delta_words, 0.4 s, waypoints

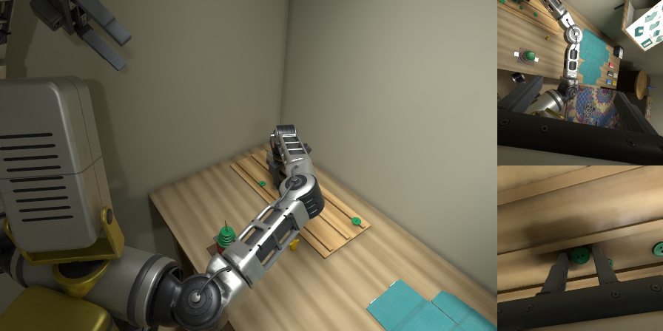R 109 734 766, 0 100 0, 58 0 -82, 37. L -203 173 486, 68 70 -19, 42 -59 -69, 110. Base. Camera 754, 0 64 77, 100 0 0

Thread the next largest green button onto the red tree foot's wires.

R right 0 close 14 L right 1 tipaway 0
